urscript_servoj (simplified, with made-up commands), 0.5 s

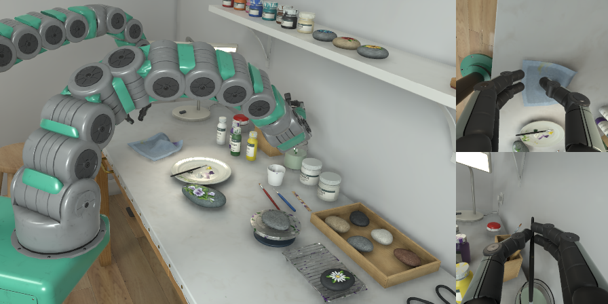R joints 15 20 28 17 85 20 -72, 801 -611 194, 99 14 -3, 14 -94 31, 0, tips 0 -8 145, 12 6 145, -12 9 146. L joints -16 24 -5 4 3 31 168, 751 -94 101, -1 1 -100, 79 -61 -1, 24, tips 0 21 146, 12 -20 146, -12 -20 146. Camera -694 -693 697, 89 16 -42, 21 -98 7
right: servoj([0.2576, 0.3497, 0.4955, 0.3019, 1.4865, 0.3532, -1.2515])
right: rq_move(255)
right: set_thumb([0.000, -0.008, 0.145])
right: set_index([0.012, 0.006, 0.145])
right: set_middle([-0.012, 0.009, 0.146])
left: servoj([-0.2736, 0.4137, -0.0945, 0.0727, 0.0592, 0.5383, 2.9354])
left: rq_move(207)
left: set_thumb([0.000, 0.021, 0.146])
left: set_index([0.012, -0.020, 0.146])
left: set_middle([-0.012, -0.020, 0.146])

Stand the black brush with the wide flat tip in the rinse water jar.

right: servoj([0.2333, 0.3834, 0.5091, 0.2850, 1.4944, 0.3759, -1.2564])
right: set_thumb([0.000, 0.003, 0.139])
right: set_index([0.012, 0.000, 0.143])
right: set_middle([-0.012, -0.002, 0.142])
left: servoj([-0.2735, 0.4141, -0.0939, 0.0720, 0.0591, 0.5391, 2.9343])
left: rq_move(208)
left: set_index([0.012, -0.020, 0.147])
left: set_middle([-0.012, -0.020, 0.147])
